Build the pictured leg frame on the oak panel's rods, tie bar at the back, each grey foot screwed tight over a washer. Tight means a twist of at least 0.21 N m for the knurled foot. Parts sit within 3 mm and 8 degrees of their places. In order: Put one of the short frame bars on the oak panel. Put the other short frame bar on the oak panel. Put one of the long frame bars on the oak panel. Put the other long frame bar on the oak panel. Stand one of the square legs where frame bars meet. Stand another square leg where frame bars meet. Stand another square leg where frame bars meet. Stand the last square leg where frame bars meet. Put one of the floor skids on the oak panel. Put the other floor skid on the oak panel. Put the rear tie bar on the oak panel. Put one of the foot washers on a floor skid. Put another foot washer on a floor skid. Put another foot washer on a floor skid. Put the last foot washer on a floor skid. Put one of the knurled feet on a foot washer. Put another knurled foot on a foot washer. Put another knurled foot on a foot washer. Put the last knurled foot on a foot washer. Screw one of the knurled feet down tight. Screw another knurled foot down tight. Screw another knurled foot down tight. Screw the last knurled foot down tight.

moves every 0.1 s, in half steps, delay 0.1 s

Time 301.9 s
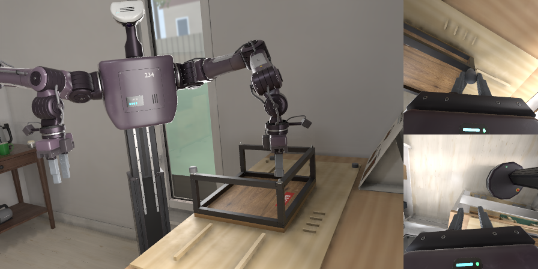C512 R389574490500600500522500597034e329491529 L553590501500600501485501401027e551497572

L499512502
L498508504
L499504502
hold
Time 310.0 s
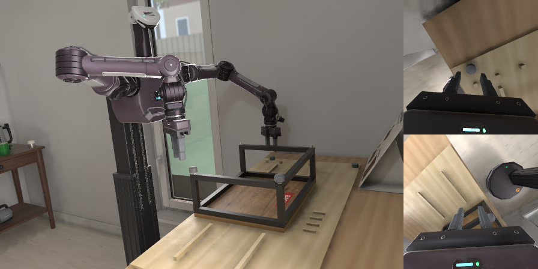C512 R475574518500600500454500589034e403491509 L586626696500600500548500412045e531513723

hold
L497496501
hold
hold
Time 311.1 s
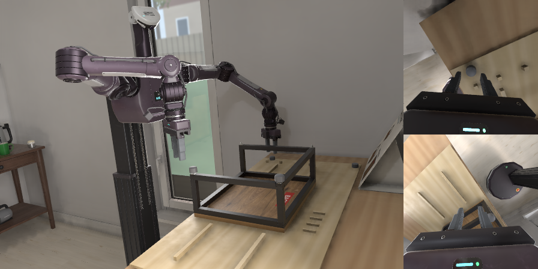C512 R475574518500600500454500589034e403491509 L586628696500600500548500412045e532514722

L498522499
L498522499
L496522498
L498516499
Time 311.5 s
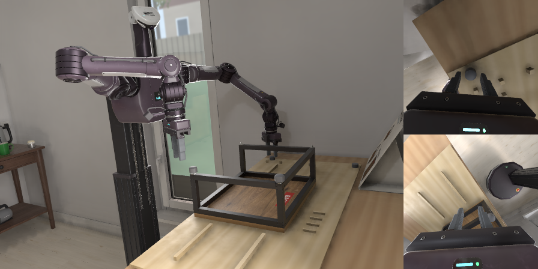C512 R475574518500600500454500589034e403491509 L586633696500600500548500412045e533516720

L497510501
L498504499
hold
hold
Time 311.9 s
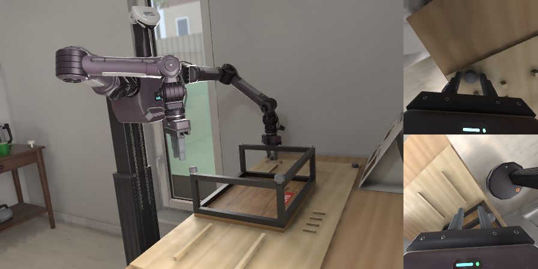C512 R475574518500600500454500589034e403491509 L586636696500600500548500412045e534517719

L497498501501500498460
L497498501501500498460
L497498501500500500460
hold
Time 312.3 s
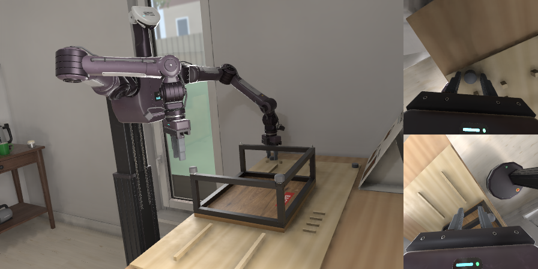C512 R475574518500600500454500589034e403491509 L586636696501600500548500412045e534517719

hold
L496498498500500500467
hold
hold
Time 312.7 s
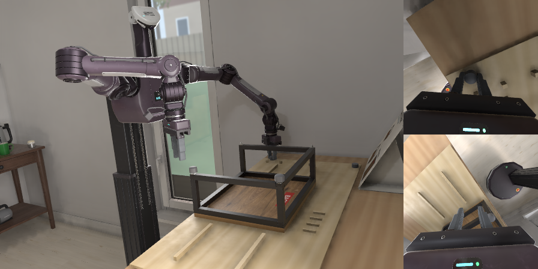C512 R475574518500600500454500589034e403491509 L586636696500600500548500412028e534517719

hold
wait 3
L494484495
L488468488
L481456478
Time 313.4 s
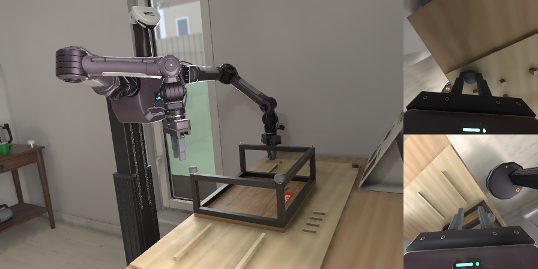C512 R476574518500600500454500589034e403491509 L585633694500600500548500412028e532516721

L473448468
L464438455
L456432442
L451434435
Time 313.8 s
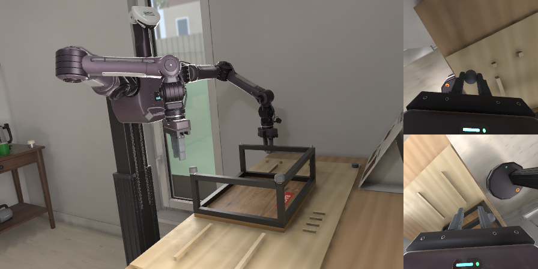C512 R475574518500600500454500589034e403491509 L578620685501600500548500412028e529512726

L448438432
L447440429
L447440429
L447440429
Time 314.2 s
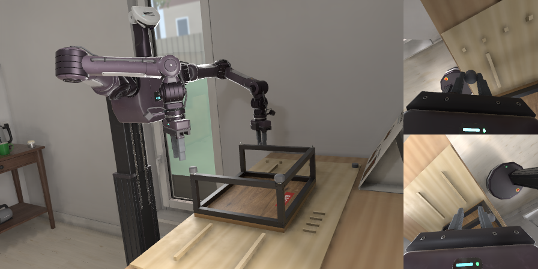C512 R475574518500600500454500589034e404491509 L567606669501600500548500412028e528510727

L444440430
L444442430
L447442429e528470462
L447442429e531454453
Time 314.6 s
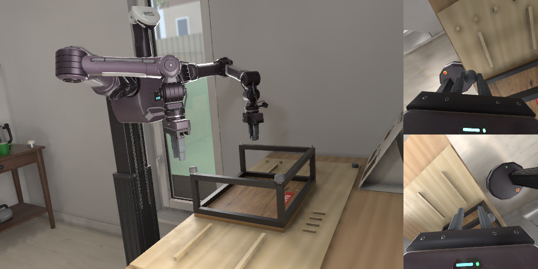C512 R475574518500600500454500589034e404491509 L555593654501600500548500412028e533506721

L447442429e529440443
L449448434e523434440
L454454441e517440444
L460468453e514460451
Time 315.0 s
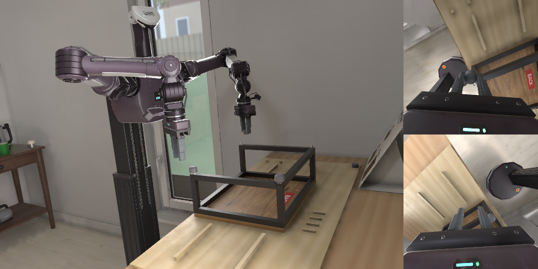C512 R475574518500600500454500589034e404491509 L544582639501600500548500412028e537493709

L467480463e510472459
L479490475e506476468
L488496483e504482473
L493500492e502490486
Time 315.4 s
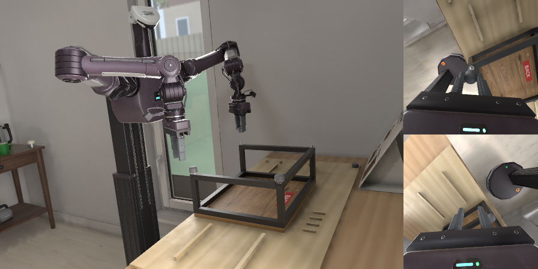C512 R475574518500600500454500589034e404491509 L539579632500600501548500412028e539487702

hold
hold
L498498504
hold
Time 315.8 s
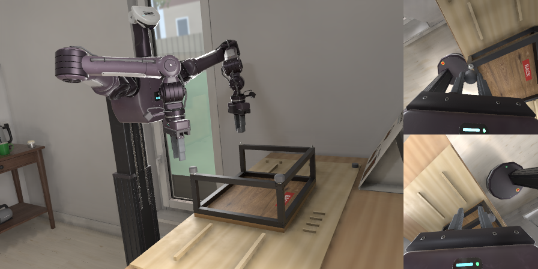C512 R475574518500600500454500589034e403491509 L539579632500600500548500412028e539487702

hold
hold
L501500503
hold
L498500504
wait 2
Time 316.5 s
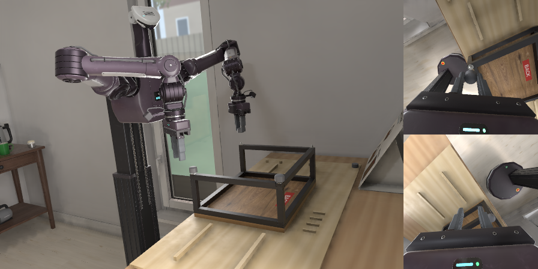C512 R475574518500600500454500589034e403491509 L539580632500600500548500412028e539487702

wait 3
L499508502
L497520501
L497530501
L499534502
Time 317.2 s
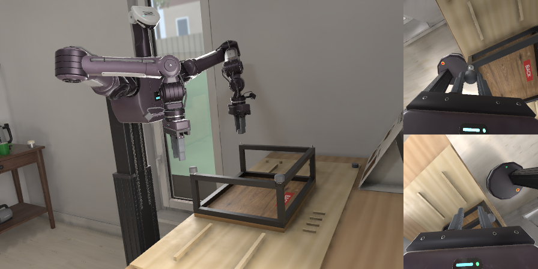C512 R475574518500600500454500589034e403491509 L539583632500600500548500412028e540489701

L499534502
L498530504
L498524504
L497520501
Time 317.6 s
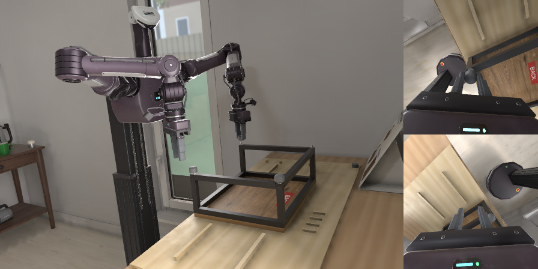C512 R475574518500600500454500589034e403491509 L539590632500600500548500412028e541492700

L497514501
L499508502
hold
L497502501
